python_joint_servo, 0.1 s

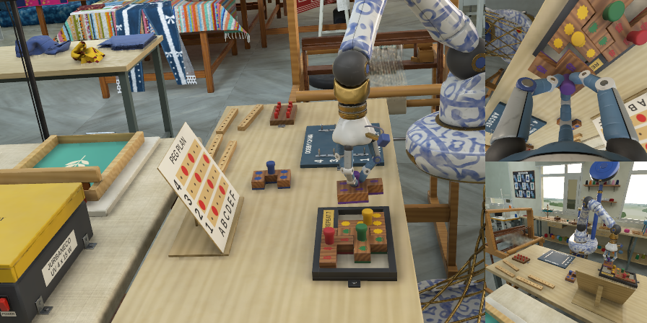R joints -5 34 39 102 -26 53 58, 439 262 119, -1 0 -100, 100 -5 -1, 12, tips 0 -12 144, 13 7 144, -13 7 144. Torso joints 537. Base. Camera 771 1461 727, -7 -91 -40, -99 12 -10
arm.servo_j([-0.087, 0.598, 0.682, 1.787, -0.453, 0.923, 1.017])
arm.gripper.move(0.012)
arm.move_thumb(0.000, -0.012, 0.144)
arm.move_index(0.013, 0.007, 0.144)
arm.move_middle(-0.013, 0.007, 0.144)
torso.move(0.537)
base.move(0.000, 0.000, 0.000)

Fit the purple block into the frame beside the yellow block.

arm.servo_j([-0.124, 0.577, 0.645, 1.834, -0.497, 0.856, 1.093])
arm.gripper.move(0.013)
arm.move_thumb(0.000, 0.007, 0.131)
arm.move_index(-0.016, -0.009, 0.122)
arm.move_middle(0.015, -0.009, 0.122)
